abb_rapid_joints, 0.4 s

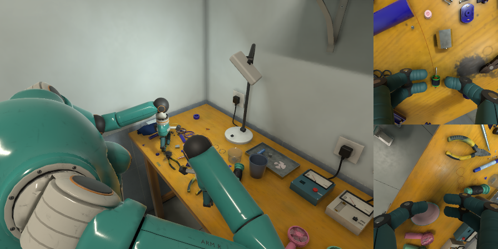R joints 59 52 -49 133 53 -97 41, 397 -131 122, 30 9 -95, 74 61 28, 24, tips 0 -21 129, 12 20 130, -12 20 130. L joints 36 40 -15 95 44 -105 77, 456 310 -1, -2 0 -100, -63 -78 1, 26, tips 0 22 129, 12 -21 130, -12 -21 130. Torso joints 455. Camera 81 -499 690, 45 71 -54, 83 -56 -5
T_ROB_R: MoveAbsJ [58.8,52.2,-48.8,132.9,53.4,-96.6,41.5], vmax, fine, tool0;
T_ROB_R: g_MoveTo 23.7;
T_ROB_R: Set_thumb [0.0,-20.8,129.3];
T_ROB_R: Set_index [11.5,20.0,130.3];
T_ROB_R: Set_middle [-11.5,20.0,130.3];
T_ROB_L: MoveAbsJ [36.3,39.5,-14.7,95.1,44.2,-104.9,76.8], vmax, fine, tool0;
T_ROB_L: g_MoveTo 25.8;
T_ROB_L: Set_thumb [0.0,22.1,129.5];
T_ROB_L: Set_index [11.5,-20.7,129.8];
T_ROB_L: Set_middle [-11.5,-20.8,130.1];
Set_torso [455.3];

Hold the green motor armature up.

T_ROB_R: MoveAbsJ [58.9,52.3,-48.7,132.9,53.5,-96.7,41.5], vmax, fine, tool0;
T_ROB_R: g_MoveTo 24.1;
T_ROB_R: Set_thumb [0.0,-21.1,129.4];
T_ROB_R: Set_index [11.5,20.3,130.4];
T_ROB_R: Set_middle [-11.5,20.3,130.4];
T_ROB_L: MoveAbsJ [36.3,39.5,-14.8,94.9,44.1,-104.7,76.7], vmax, fine, tool0;
T_ROB_L: g_MoveTo 13.7;
T_ROB_L: Set_thumb [0.0,15.8,129.4];
T_ROB_L: Set_index [11.5,-14.4,130.0];
T_ROB_L: Set_middle [-11.5,-13.1,130.4];
